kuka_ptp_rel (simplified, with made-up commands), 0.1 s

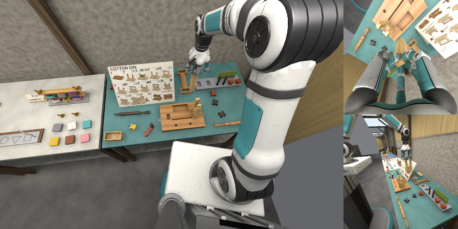R joints -17 25 102 0 52 10, 572 156 1179, 1 0 -100, 99 12 1, 10, tips 0 -14 146, 16 -5 146, 7 10 146, -6 10 145, -17 -5 146. Torso joints 873. Base. Camera 4 198 1797, 43 7 -90, 16 -99 0

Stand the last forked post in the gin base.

PTP_REL {A1 -1.47, A2 -2.56, A3 2.79, A4 -0.05, A5 -0.20, A6 2.35}
GRIP(16.2)
